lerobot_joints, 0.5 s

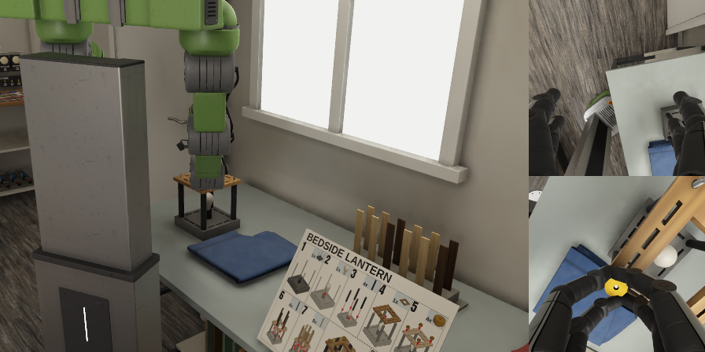R joints -28 10 16 92 108 162 125, 455 0 205, 0 0 -100, 98 18 0, 0, tips 19 -10 147, 18 0 144, -18 10 147, -18 0 143. L joints 30 -4 83 38 107 163 -144, 470 423 340, 0 -1 -100, 75 -66 0, 126, tips 18 74 147, 18 -74 147, -18 -74 147, -18 74 147. Torso joints 842. Base. Camera -1012 -714 826, 89 30 -34, 34 -94 4
{"right_j1.pos": -27.6, "right_j2.pos": 9.5, "right_j3.pos": 16.4, "right_j4.pos": 91.9, "right_j5.pos": 108.1, "right_j6.pos": 161.7, "right_j7.pos": 125.1, "right_grip.pos": 0, "right_thumb_x.pos": 19.0, "right_thumb_y.pos": -9.7, "right_thumb_z.pos": 147.3, "right_index_x.pos": 18.4, "right_index_y.pos": 0.2, "right_index_z.pos": 143.8, "right_middle_x.pos": -18.4, "right_middle_y.pos": 10.1, "right_middle_z.pos": 147.1, "right_ring_x.pos": -18.4, "right_ring_y.pos": 0.2, "right_ring_z.pos": 143.4, "left_j1.pos": 30.2, "left_j2.pos": -3.8, "left_j3.pos": 83.0, "left_j4.pos": 38.3, "left_j5.pos": 107.3, "left_j6.pos": 162.6, "left_j7.pos": -144.3, "left_grip.pos": 100, "left_thumb_x.pos": 18.4, "left_thumb_y.pos": 74.0, "left_thumb_z.pos": 146.6, "left_index_x.pos": 18.4, "left_index_y.pos": -74.1, "left_index_z.pos": 146.5, "left_middle_x.pos": -18.4, "left_middle_y.pos": -74.1, "left_middle_z.pos": 146.5, "left_ring_x.pos": -18.4, "left_ring_y.pos": 74.1, "left_ring_z.pos": 146.5, "t1.pos": 841.8, "forward.pos": 0.0, "left.pos": 0.0, "turn_left.pos": 0.0}

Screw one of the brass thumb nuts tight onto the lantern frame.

{"right_j1.pos": -27.7, "right_j2.pos": 9.5, "right_j3.pos": 16.3, "right_j4.pos": 91.9, "right_j5.pos": 108.1, "right_j6.pos": 161.7, "right_j7.pos": 125.6, "right_grip.pos": 30, "right_thumb_x.pos": 18.6, "right_thumb_y.pos": -24.0, "right_thumb_z.pos": 146.4, "right_index_x.pos": 18.4, "right_index_y.pos": 31.8, "right_index_z.pos": 146.9, "right_middle_x.pos": -18.4, "right_middle_y.pos": 24.4, "right_middle_z.pos": 146.1, "right_ring_x.pos": -18.4, "right_ring_y.pos": -32.1, "right_ring_z.pos": 146.7, "left_j1.pos": 30.2, "left_j2.pos": -3.9, "left_j3.pos": 83.1, "left_j4.pos": 38.3, "left_j5.pos": 107.3, "left_j6.pos": 162.7, "left_j7.pos": -144.3, "left_grip.pos": 100, "left_thumb_x.pos": 18.4, "left_thumb_y.pos": 74.0, "left_thumb_z.pos": 146.6, "left_index_x.pos": 18.4, "left_index_y.pos": -74.1, "left_index_z.pos": 146.5, "left_middle_x.pos": -18.4, "left_middle_y.pos": -74.1, "left_middle_z.pos": 146.5, "left_ring_x.pos": -18.4, "left_ring_y.pos": 74.1, "left_ring_z.pos": 146.5, "t1.pos": 841.8, "forward.pos": 0.0, "left.pos": 0.1, "turn_left.pos": 0.0}
